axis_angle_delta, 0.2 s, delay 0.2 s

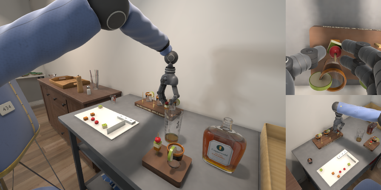R 926 -30 104, -1 0 -100, -45 89 1, 25, tips 0 -24 176, 15 23 178, -15 23 178. Base. Camera 529 -701 401, 31 90 -32, 95 -32 1

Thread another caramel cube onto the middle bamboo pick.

position: -0.5 0.2 3.0; gripper: 2.9; thumb: 0.0 -0.3 0.0; index: 0.0 0.2 0.0; middle: 0.0 0.2 0.0
